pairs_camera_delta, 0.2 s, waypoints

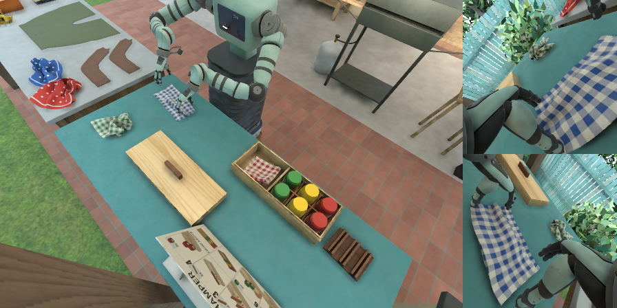R -363 -412 1175, -2 48 88, -48 77 -43, 75, tips 13 -5 104, 18 83 105, 3 83 105. L -242 -247 1141, -7 55 83, 73 -54 42, 74, tips 13 4 105, 18 -82 106, 4 -83 105. Base. Camera 1646, 7 -55 -83

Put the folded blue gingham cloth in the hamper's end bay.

R: position x=+14 y=+6 z=+5 rotation rx=-0.7 ry=-7.6 rz=-10.9 grip=-1 index index_x=+0 index_y=-1 index_z=-1 middle middle_x=+0 middle_y=+1 middle_z=-1 | L: position x=-14 y=-10 z=-6 rotation rx=-1.0 ry=+9.0 rz=+13.2 grip=+1 thumb thumb_x=+0 thumb_y=+0 thumb_z=+0 index index_x=+0 index_y=+0 index_z=+0 middle middle_x=+0 middle_y=+0 middle_z=+0 | base forward=+0 left=-1 turn_left=+0.0
